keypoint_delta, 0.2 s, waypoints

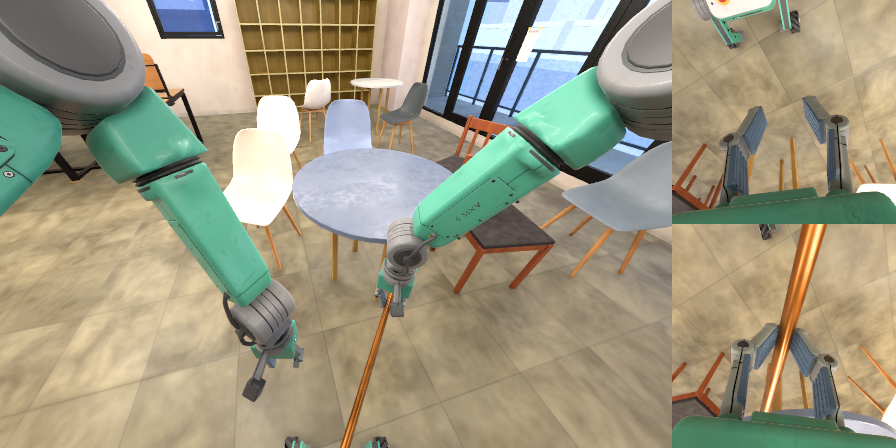R 131 516 299, 0 100 1, -91 0 42, 14. L -113 543 180, 0 100 0, -100 0 0, 40. Base. Head 0 40. Camera 1431, 0 65 76, 100 0 0

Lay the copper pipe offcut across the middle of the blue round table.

R500500503487501504512501493 L500501502500499500500500500 B520500500
